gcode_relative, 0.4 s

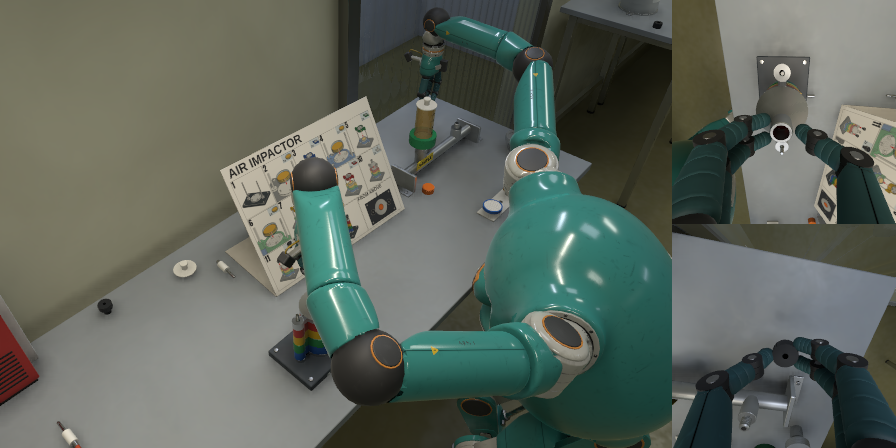R 342 -713 93, 0 0 -100, -31 -95 0, 20, tips 0 -19 145, 12 18 147, -12 18 147. L 468 132 188, -1 -1 -100, 84 -54 0, 26, tips 0 21 145, 12 -23 146, -12 -21 146. Base. Camera 296 789 957, 15 -72 -68, -98 -21 0

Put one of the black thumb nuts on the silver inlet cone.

T1 G91 G1 X0.0 Y0.1 Z45.0 A0.1 B-0.1 C0.2 S5.3
T1 M100 (thumb) 0.0 2.2 -0.4
T1 M100 (index) 0.0 -1.4 0.0
T1 M100 (middle) 0.0 -1.4 -0.9
T2 G91 G1 X-0.9 Y0.0 Z36.9 A0.0 B0.0 C0.0 S29.1
T2 M100 (thumb) 0.0 1.0 0.0
T2 M100 (middle) 0.0 -1.4 0.0
